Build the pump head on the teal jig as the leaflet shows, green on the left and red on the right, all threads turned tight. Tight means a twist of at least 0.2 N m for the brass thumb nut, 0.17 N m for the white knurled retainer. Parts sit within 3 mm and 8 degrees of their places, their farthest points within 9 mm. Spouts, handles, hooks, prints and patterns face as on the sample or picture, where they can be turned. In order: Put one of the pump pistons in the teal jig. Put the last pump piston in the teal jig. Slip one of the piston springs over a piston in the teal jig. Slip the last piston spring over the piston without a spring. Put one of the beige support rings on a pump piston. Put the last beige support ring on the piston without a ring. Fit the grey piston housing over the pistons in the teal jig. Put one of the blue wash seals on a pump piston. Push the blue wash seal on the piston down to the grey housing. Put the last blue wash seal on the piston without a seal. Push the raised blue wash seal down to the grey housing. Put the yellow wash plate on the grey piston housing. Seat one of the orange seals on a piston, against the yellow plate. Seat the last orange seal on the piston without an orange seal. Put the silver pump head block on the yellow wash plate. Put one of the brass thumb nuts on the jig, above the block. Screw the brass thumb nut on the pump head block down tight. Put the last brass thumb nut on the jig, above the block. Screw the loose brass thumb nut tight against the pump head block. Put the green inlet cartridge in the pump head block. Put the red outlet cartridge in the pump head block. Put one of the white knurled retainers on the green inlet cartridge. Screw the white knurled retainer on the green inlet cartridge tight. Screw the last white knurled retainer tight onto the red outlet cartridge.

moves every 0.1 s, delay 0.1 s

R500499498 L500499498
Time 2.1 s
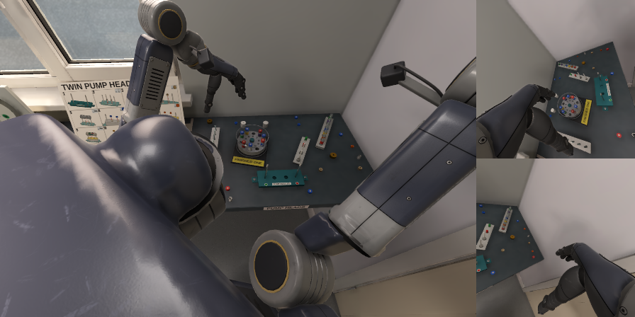C551 R585579312500600500582500557096t515488623i521606624m504606625r487607622l472604602e519580265 L492583369500600500418500443096t515512623i521394624m504394625r487393622l472396602e434594330 E555551

Lm500502500
Li498500500m500519499r500511501l500502501
Li496500500m500544485r500542494l502524507
Li495500500m502555462r502563467l506554496
Lm502541456r503550448l507561468
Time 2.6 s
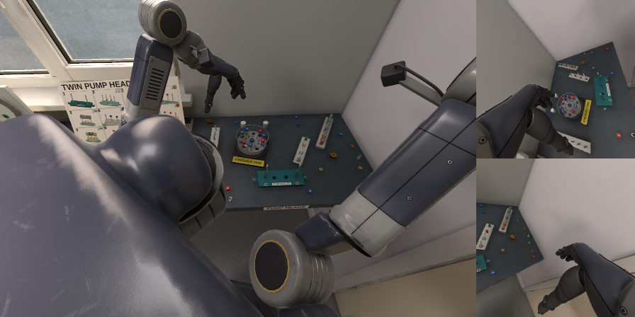C551 R585578312500600499582500557096t515488623i521606624m504606625r487607622l472604602e519580265 L492583369500600500418500443080t515512623i517394624m504439609r488438613l474424609e434594330 E555551

Li498500500m502517469r502523457l505538455
Ll501511465
Lm500501494l500500486
Lm500500496r500500498l501500497
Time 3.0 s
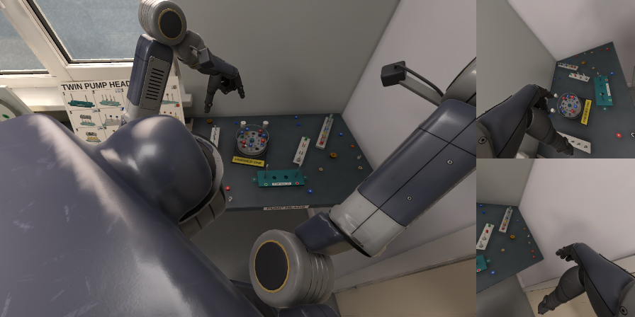C551 R585578312500600500582500557096t515488623i521606624m504606625r487607622l472604602e519580265 L492583369500600500418500443072t515512623i515395624m506456578r490461571l478462564e434594330 E555551

Lr500500498l501500498 B500500504
Lr500500498 B502499515
Lr500500498 B503498529
R499500499 Ll500500499 B505498543
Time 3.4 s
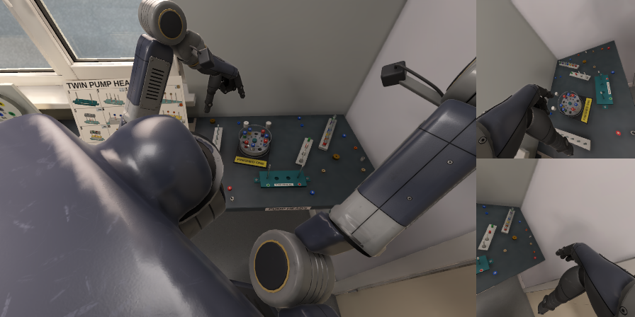C551 R585578312500600500582500557096t515488623i521606624m504606625r487607622l472604602e519580265 L492583369500600500418500443072t515512623i515394624m506456575r490461568l479462561e434594330 E555551

B506498555
Lr500499499l500499499 B507497564
B508497570
Lr500499499 B508497573
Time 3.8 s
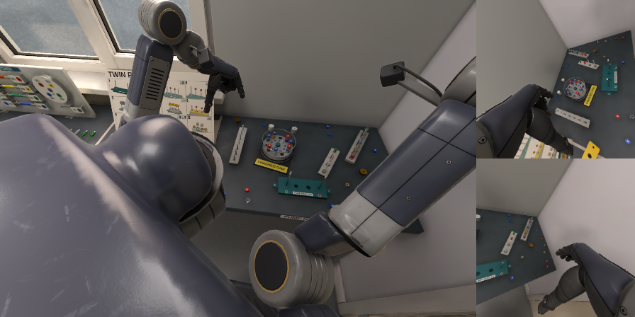C551 R585579313500600499582500557096t515488623i521606624m504606625r487607622l472604602e520580264 L492583369500600500418500443072t515512623i515394624m506456575r490460567l479461560e436594331 E555551

B508497572
B507496568
B507497562
B506498553
